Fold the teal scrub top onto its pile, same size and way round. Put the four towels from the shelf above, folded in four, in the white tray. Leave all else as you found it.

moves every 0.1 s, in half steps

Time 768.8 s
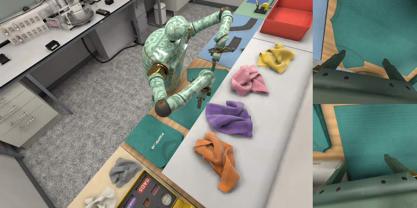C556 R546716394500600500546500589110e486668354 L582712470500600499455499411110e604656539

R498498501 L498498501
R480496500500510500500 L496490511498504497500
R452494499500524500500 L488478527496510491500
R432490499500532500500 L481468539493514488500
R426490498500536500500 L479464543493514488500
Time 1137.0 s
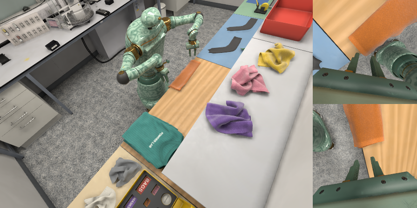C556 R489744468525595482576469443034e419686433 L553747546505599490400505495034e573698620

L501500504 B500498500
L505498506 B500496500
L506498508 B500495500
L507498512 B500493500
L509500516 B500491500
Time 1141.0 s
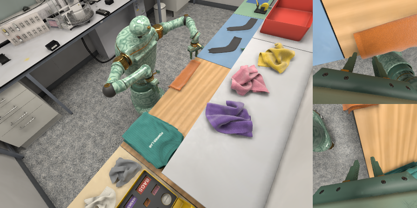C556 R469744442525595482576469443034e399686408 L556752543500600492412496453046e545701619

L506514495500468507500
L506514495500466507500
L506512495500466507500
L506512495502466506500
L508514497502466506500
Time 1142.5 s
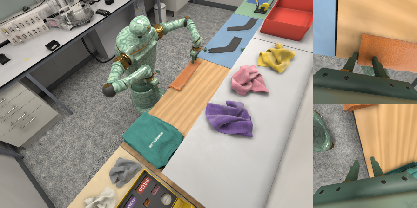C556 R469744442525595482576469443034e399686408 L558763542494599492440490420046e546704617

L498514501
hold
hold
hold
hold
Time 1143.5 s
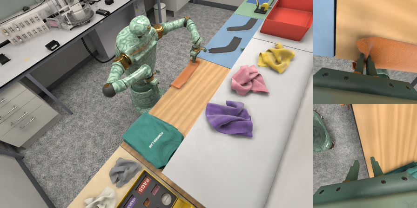C556 R469744442525595482576469443034e399686408 L558763542494599491440489420009e546705617

L500506503502500499495
L500506503502500499495
L501506502
hold
hold
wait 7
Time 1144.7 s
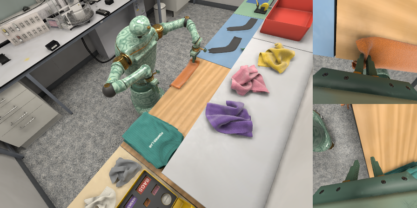C556 R469744442525595482576469443034e399686408 L558763542494599491440489420008e546705618

R496498495 L494480492497500502500
R493498490 L488452481492500506500
R490496490 L481438472494500505500
R491496492 L477438470497500502500
R492498493 L475440466
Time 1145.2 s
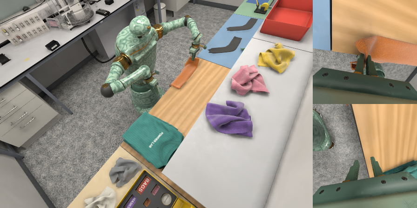C556 R467743440525595482576469443034e395687408 L554751536491599487441484421008e547701615

R492498493 L474444465502500499500
R492498493 L471450462505500496500
R494498492 L472454459506500495500
R494498492 L469460456508500494500
R492498493 L465466453510500493500
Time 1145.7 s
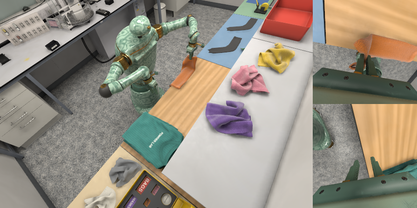C556 R466743438525595482576469443034e392687408 L547740527494599492440490420008e552694603

R492498493 L463470450510500493500
R492498493 L462474449510500493500
R494496492 L462484449511502492500
R493496490 L461492447513502490500
R493498490 L461498447513500490500
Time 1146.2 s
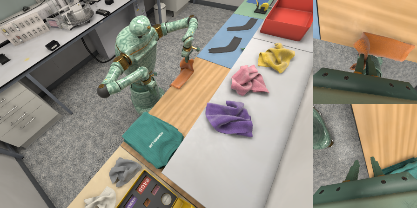C556 R464743436525595481576469443034e388688409 L537734513502600502440503420008e554685582

R492498493 L462504449513500490500
R492498493 L462510449513500490500
R492498493 L462516449513500490500
R492498493 L460520450512500489500
R494496495 L461522451512500489500
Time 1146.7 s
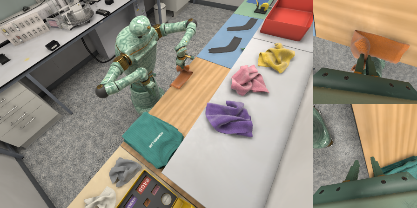C556 R462742434525595481576469443034e385689410 L525738498512598516441520422008e549679558

R495496494 L465528453511500492500
R495498494 L467532455511502492500
R495498494 L467536455511502492500
R492498493 L465536456510500490500
R492498493 L466540458508500491500
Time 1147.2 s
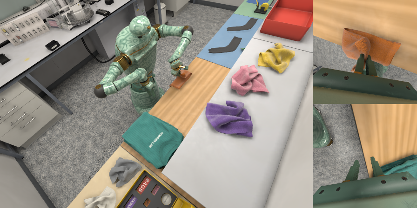C556 R460742432525595481576469443034e382690410 L517748486520594526443533424008e538681537

R492498493 L467542459510500493500e457534435
R494496492 L470544460510500493500
R495496494 L473540463507500492500
R495498496 L480524477504502495500
hold
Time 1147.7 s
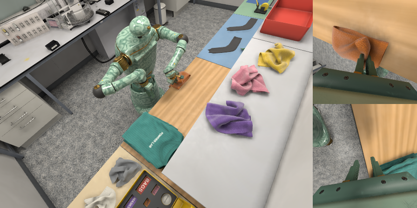C556 R459741430525595482576469443034e380691411 L510757477525591533445541427008e527688523

hold
hold
hold
hold
hold
hold
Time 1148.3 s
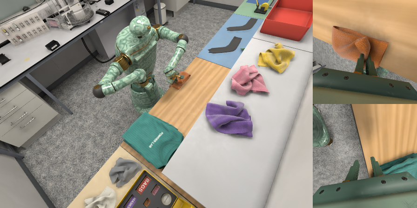C556 R459741430525595481576469443034e380691411 L510757477524591532445540427008e527688523

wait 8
L500500500500500500530
hold
hold
hold
hold
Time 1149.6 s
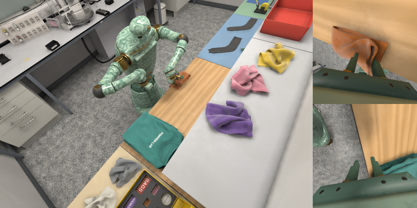C556 R459741430525595481576469443034e380691411 L510757477524591532445540427038e527688523

hold
hold
hold
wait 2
L498500501498500501500
L491502494490500507500
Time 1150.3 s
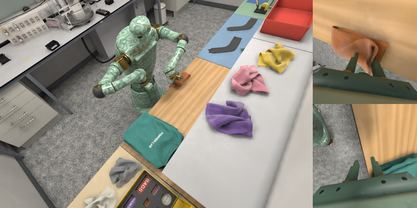C556 R459742430525595481576469443034e380691411 L510757477524592531445539427038e527688523

L483506488479500516500
L478506484474498519500
L473506478474500519500
L467504469478500517500
L464500462482500513500
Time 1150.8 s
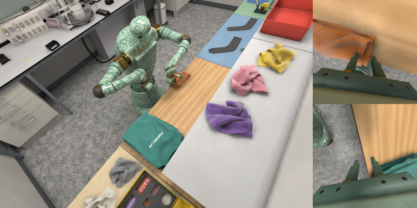C556 R459741430525595481576469443034e380691411 L503759471509599511441514421038e533694528

L468488467487500510500
L478474477490500507500
L488460487
L495454494
L498468497
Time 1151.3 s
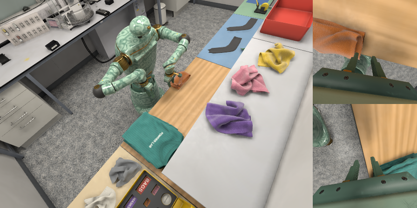C556 R459741430525595481576469443034e380691411 L499750466505600506440507420038e531691526

Le500500500
hold
hold
hold
B495497500
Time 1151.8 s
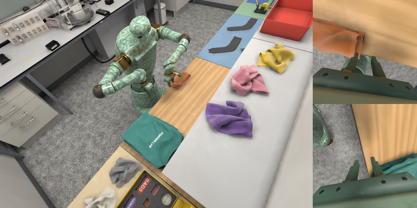C556 R459741430525595481576469443034e380691411 L499750466504600506440507420038e531691526

B486491500
B476485500
B468480500
B461477500
L498498501 B458474501
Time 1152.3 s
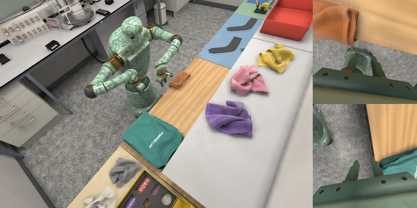C556 R444742432525595482576469443034e364691412 L484750467504600506440507420038e516691528

B457473501
B458474500
B462477500
B470482500
B478487500
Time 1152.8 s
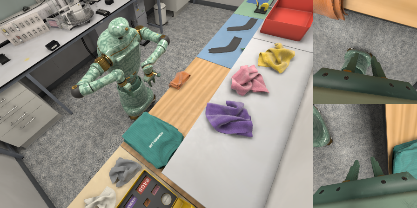C556 R419741434525595481576469443034e340691415 L459750470505600506440508420038e492691530

B488493500
hold
hold
hold
hold
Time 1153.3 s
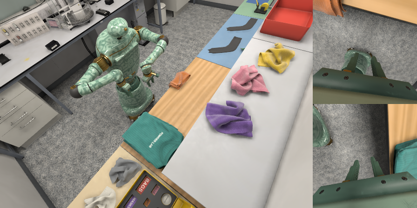C556 R417742434525595482576469443034e337691415 L456750470504600506440507420038e488691530

hold
L510502510497512492540
L520504520494526482540
L524504525492530479525
L521504524492530479500
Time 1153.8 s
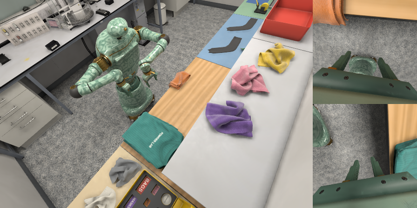C556 R416741434525595482576469443034e337691415 L460751474517599499429512431080e491690533

L522504523493530478500
L522502523493532478500
L522502523492530479500
L522502523492530479500
L521504524493530478500e518512524
